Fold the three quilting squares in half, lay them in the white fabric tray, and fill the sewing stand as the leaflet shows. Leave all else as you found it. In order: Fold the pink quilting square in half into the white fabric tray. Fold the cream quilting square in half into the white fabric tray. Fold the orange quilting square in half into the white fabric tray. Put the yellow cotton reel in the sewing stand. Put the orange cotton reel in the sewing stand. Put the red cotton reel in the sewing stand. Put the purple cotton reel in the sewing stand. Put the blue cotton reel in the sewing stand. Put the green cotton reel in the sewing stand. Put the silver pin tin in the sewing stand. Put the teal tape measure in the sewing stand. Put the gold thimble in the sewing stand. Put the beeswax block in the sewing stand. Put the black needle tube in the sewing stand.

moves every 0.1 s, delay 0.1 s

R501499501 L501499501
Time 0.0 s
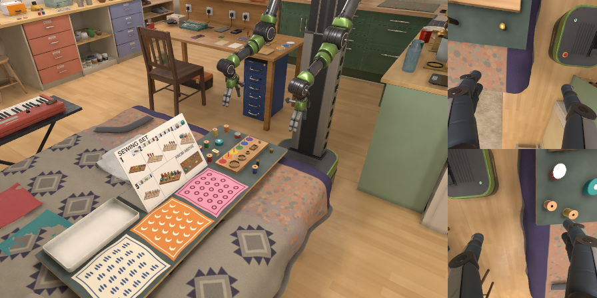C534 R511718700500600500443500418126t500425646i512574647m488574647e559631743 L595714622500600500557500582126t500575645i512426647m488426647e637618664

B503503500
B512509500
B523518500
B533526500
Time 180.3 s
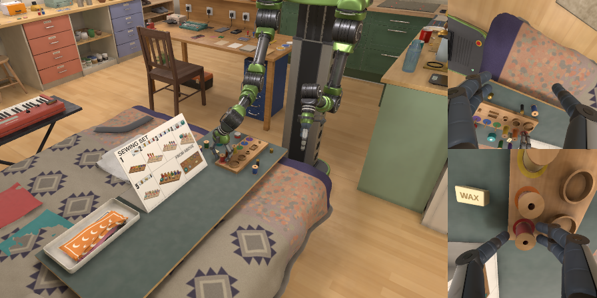C534 R495749597502600491591494459043t500470645i512530646m488530646e539680675 L593717583499600499475499403100t500559646i512442646m488442646e643705660

R501493501
R501487501
R500478501
R500472501
R500472502
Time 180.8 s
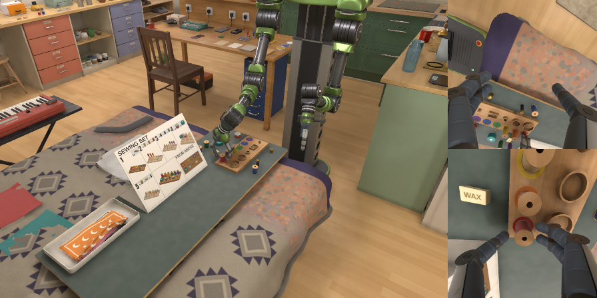C534 R495746597502600491591494459043t500469645i512530646m488530646e540680676 L593717583499600499475499403100t500559646i512442646m488442646e643705660

R500477502
R501485501
hold
hold
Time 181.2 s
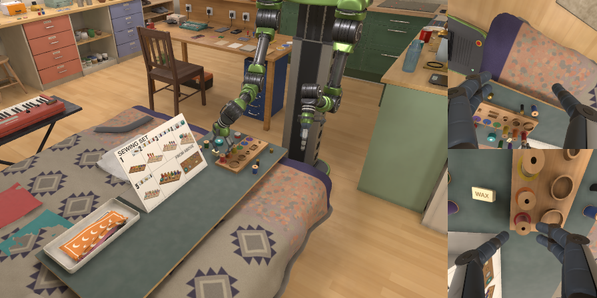C534 R495738597502600491591494459043t500469645i512530646m488530646e540681676 L593717583499600499475499403100t500559646i512442646m488442646e643705660

R500498501
hold
hold
R497499505
R494498508
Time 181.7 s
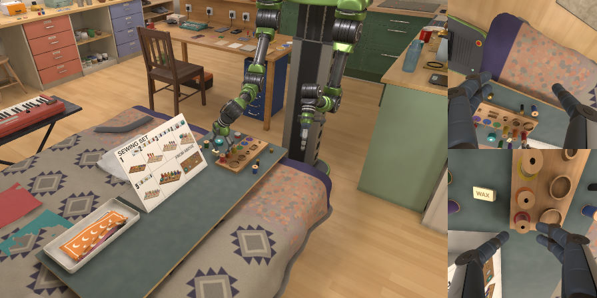C534 R495738597502600491591494459043t500469645i512530646m488530646e540681676 L593717583499600499475499403100t500559646i512442646m488442646e643705660

R490497514501499501500
R486496518
R481496523502499501500
R477497527502498501500
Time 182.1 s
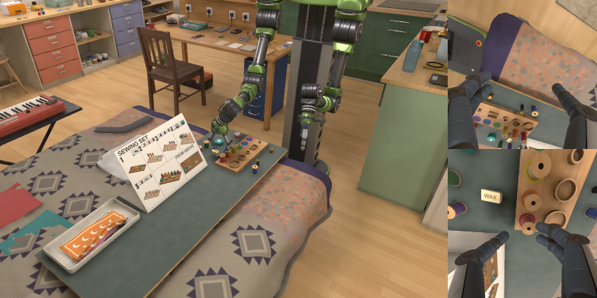C534 R493737600502600492591495460043t500469645i512530646m488530646e539683678 L593717583499600499475499403100t500559646i512442646m488442646e643705660

R473497527
R471499528502498500500
R468501527502498500500
R465503527502497499500
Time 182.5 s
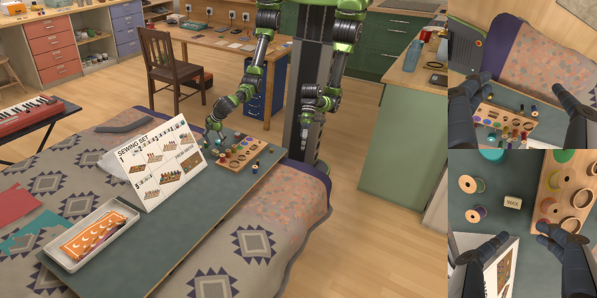C534 R485736609501600494592496461043t500469645i512530646m488530646e537686684 L593717583499600499475499403100t500559646i512442646m488442646e643705660

R462506528502497499500
R461508528502497499500
R464511526502497499500
R470514522
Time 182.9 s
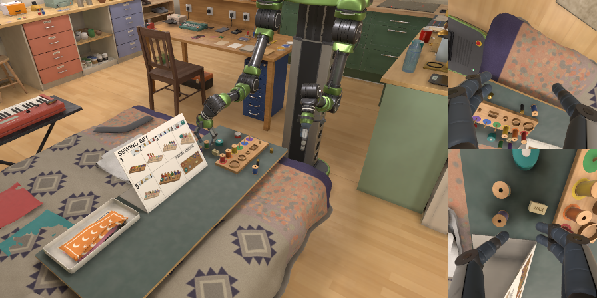C534 R473738617503600496593496464043t500469645i512530646m488530646e532687687 L593717583499600499475499403100t500559646i512442646m488442646e643705660

R479517515501498500500
R488520509
R495524505
R499526502
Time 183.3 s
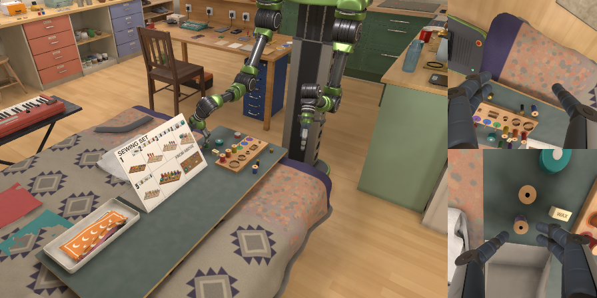C534 R464743623504600498594496466043t500469645i512530646m488530646e529686689 L593717583499600499475499403100t500559646i512442646m488442646e643705660

R500524501
R500519501
R501512501
hold
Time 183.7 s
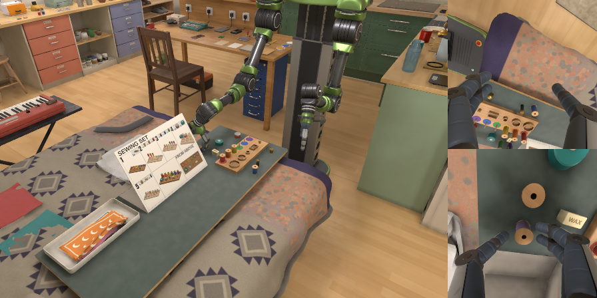C534 R464752624504600498594496466043t500469645i512530646m488530646e528686689 L593717583499600499475499403100t500559646i512442646m488442646e643705660

hold
hold
hold
Rt500504500i500496500m500496500
hold
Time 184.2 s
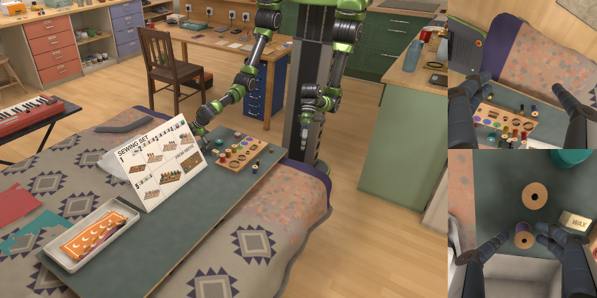C534 R464753624504600498594496466043t500469645i512530646m488530646e528686689 L593717583499600499475499403100t500559646i512442646m488442646e643705660

Rt500504500i500496500m500496500
Rt500504500i500496500m500496500
Rt500504500i500496500m500496500
Rt500504500i500496500m500496500
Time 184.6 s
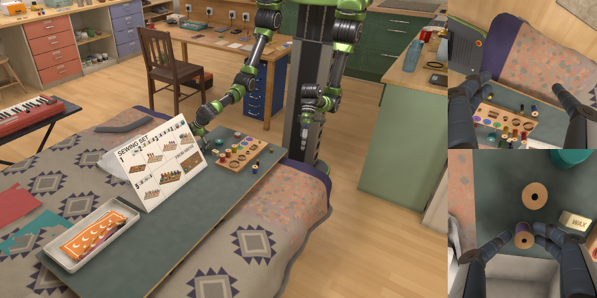C534 R464753624504600498594496466033t500475645i512525646m488525646e528686689 L593717583499600499475499403100t500559646i512442646m488442646e643705660

Rt500504500i500496500m500496500
Rt500504500i500496500m500496500
Rt500504500i500496500m500496500
Rt500499500i500496500m500501500
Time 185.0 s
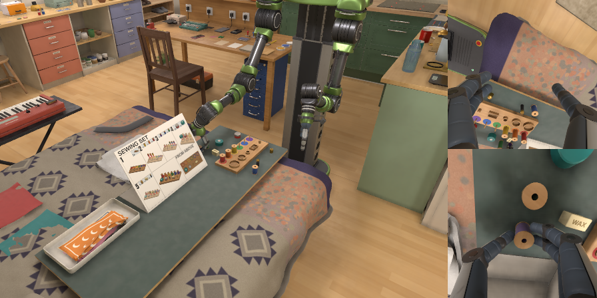C534 R464753624504600498594496466025t500479645i512520646m488521646e528686689 L593717583499600499475499403100t500559646i512442646m488442646e643705660

Rt500499500i500499500m500501500
Rt500505498i500498499m500497499
Rt500510497i500495498m500492498
Rt500508498i500496499m500494499
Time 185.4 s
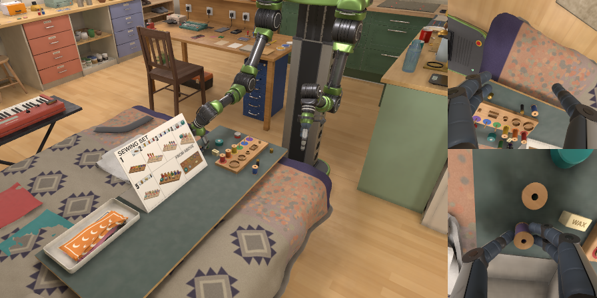C534 R464753624504600498594496466023t500480645i512519646m488521646e528686689 L593717583499600499475499403100t500559646i512442646m488442646e643705660

Rt500505499
Rt500506498i500495498m500493498
Rt500507498i500494498m500492498
hold
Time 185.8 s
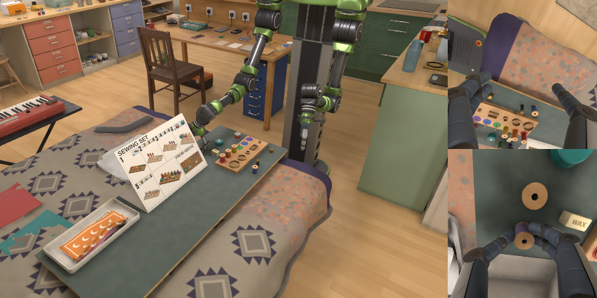C534 R464753624504600498594496466021t500481645i512518646m488521646e528686689 L593717583499600499475499403100t500559646i512442646m488442646e643705660

hold
R500493501
R501487501
R501479501
R503474502
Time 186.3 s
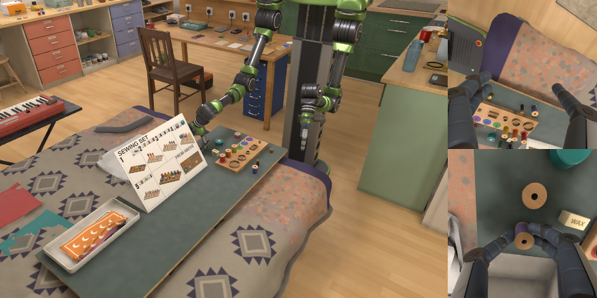C534 R464752624503600498594496466021t500481645i512518646m488520646e529686689 L593717583499600499475499403100t500559646i512442646m488442646e643705660

R505470504
R510470508500499500500
R520472513500498499500
R531477518501497499500
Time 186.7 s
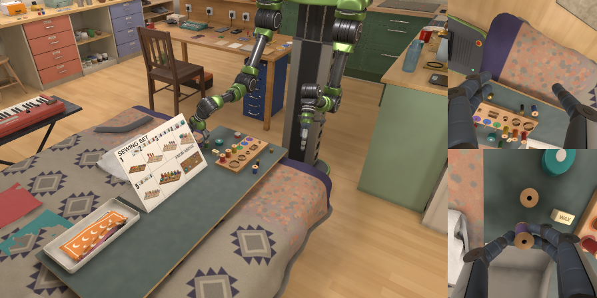C534 R465743625503600498594496467021t500481645i512518646m488520646e530688691 L593717583499600499475499403100t500559646i512442646m488442646e643705660

R537483520501497499500t500508497m500492497
R540490521501497500500t500510497i500494498m500491497
R540495520500496500500t500511496i500493498m500490497
R540498518500496500500i500492498m500489497
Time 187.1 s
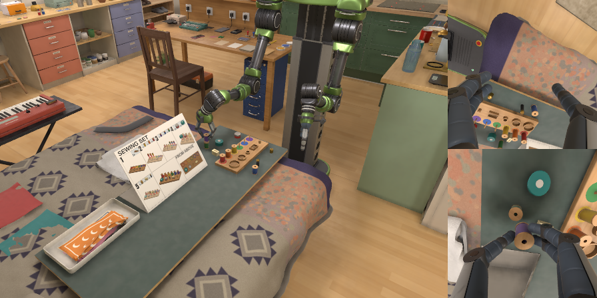C534 R476737630504600498595496470021t500481645i512518646m488520646e537694698 L593717583499600499475499403100t500559646i512442646m488442646e643705660

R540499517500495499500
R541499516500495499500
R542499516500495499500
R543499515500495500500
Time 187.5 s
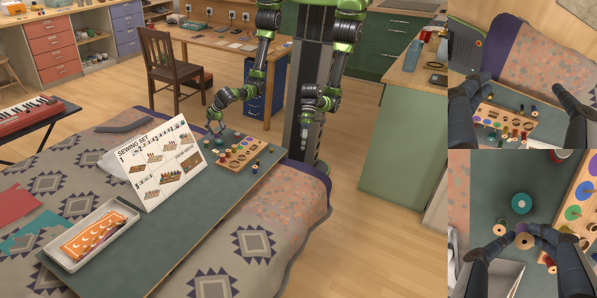C534 R489737636504600498597496475020t500481645i512517646m488520646e545699706 L593717583499600499475499403100t500559646i512442646m488442646e642704660

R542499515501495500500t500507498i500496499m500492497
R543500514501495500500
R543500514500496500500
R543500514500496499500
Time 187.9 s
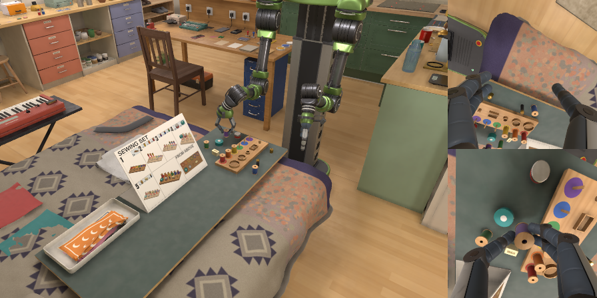C534 R503736640504600499598496480021t500481645i512517646m488520646e552703714 L593717583499600499475499403100t500559646i512442646m488442646e642704660

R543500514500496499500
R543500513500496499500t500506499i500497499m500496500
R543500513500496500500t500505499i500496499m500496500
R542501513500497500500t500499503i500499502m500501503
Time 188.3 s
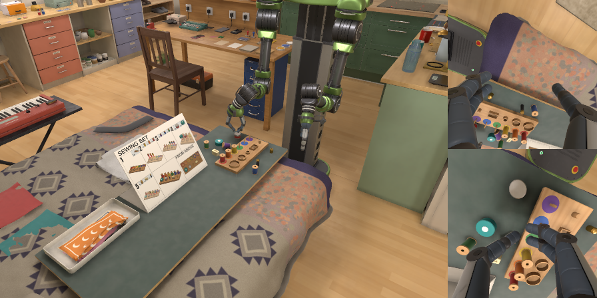C534 R517737644504600499599496484007t500488643i512513645m488513644e557705721 L593717583499600499475499403100t500559646i512442646m488442646e642704660

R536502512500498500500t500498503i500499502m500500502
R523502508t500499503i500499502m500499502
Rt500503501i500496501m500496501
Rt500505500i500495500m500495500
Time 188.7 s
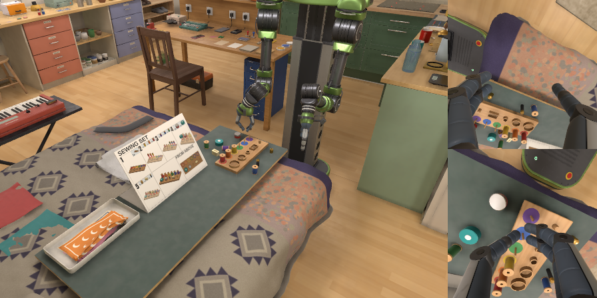C534 R529737648504600499599496487006t500488645i512511647m488512646e560706727 L593717583499600499475499403100t500559646i512442646m488442646e642704660

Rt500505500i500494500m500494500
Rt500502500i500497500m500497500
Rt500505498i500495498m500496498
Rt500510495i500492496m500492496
